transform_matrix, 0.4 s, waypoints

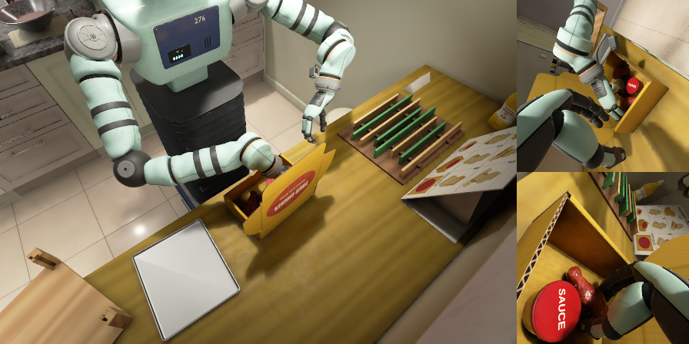R 547 20 766, 26 -12 -96, 43 90 0, 35, tips 12 14 105, 18 62 105, 4 62 106. L 500 143 894, 34 3 -94, -16 99 -3, 40, tips 13 -13 104, 18 -65 105, 4 -65 106. Base. Camera 822 -278 1445, -47 33 -82, 60 80 -3
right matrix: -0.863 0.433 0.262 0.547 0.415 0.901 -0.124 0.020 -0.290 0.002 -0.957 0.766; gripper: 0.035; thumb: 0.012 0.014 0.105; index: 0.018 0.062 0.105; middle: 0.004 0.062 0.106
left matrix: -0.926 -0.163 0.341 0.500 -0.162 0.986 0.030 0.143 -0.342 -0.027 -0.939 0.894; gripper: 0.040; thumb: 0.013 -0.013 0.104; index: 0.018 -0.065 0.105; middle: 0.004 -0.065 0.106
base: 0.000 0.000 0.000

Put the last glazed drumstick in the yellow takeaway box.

right matrix: -0.863 0.433 0.261 0.547 0.415 0.901 -0.125 0.020 -0.289 0.001 -0.957 0.767; gripper: 0.041; thumb: 0.012 0.011 0.105; index: 0.018 0.065 0.105; middle: 0.004 0.065 0.106
left matrix: -0.925 -0.163 0.342 0.500 -0.162 0.986 0.032 0.143 -0.343 -0.025 -0.939 0.895; gripper: 0.039; thumb: 0.012 -0.014 0.104; index: 0.018 -0.066 0.105; middle: 0.004 -0.065 0.105
